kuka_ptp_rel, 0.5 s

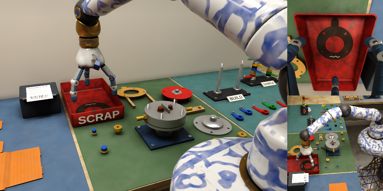R joints 1 63 19 54 -18 66 -35, 675 76 81, 0 0 -100, 64 76 0, 133, tips 0 -75 147, 64 37 147, -65 38 147. Torso joints 573. Base. Camera -65 379 429, 75 -52 -42, -56 -83 3

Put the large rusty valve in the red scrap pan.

PTP_REL {A1 0.96, A2 -2.99, A3 0.77, A4 2.96, A5 -0.18, A6 0.18, A7 -2.51}
GRIP(103.0)
SET_thumb({thumb_x 0.0, thumb_y 13.5, thumb_z 0.0})
SET_index({index_x -16.4, index_y -9.0, index_z 0.1})
SET_middle({middle_x 14.1, middle_y -8.3, middle_z -0.9})
